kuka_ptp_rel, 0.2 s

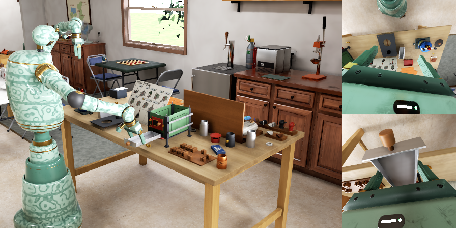R joints 49 70 -64 80 100 -57 -2, 494 -487 78, 35 14 -93, -37 93 0, 89. L joints 145 44 -97 117 -87 122 -147, 309 170 499, 0 0 -100, 0 100 0, 110. Torso joints 380. Base. Camera -165 -2338 872, 41 86 -31, 90 -43 0

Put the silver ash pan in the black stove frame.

R: PTP_REL {A1 0.51, A2 -1.12, A3 -0.25, A4 0.30, A5 -2.17, A6 0.03, A7 4.14}
R: GRIP(79.3)
